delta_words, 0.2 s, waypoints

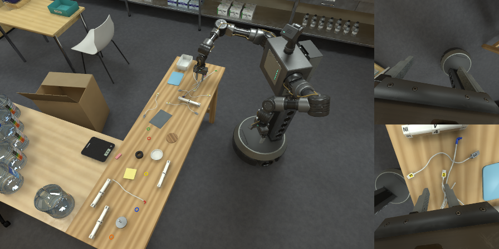R 53 1432 1464, -9 99 -12, -94 -4 33, 37. L 413 1326 842, 0 100 0, -19 0 98, 110. Base. Camera 1563, -3 82 57, 100 4 0

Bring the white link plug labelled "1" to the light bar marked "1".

R left 19 down 25 away 7 tipnear 1 cw 9 L right 0
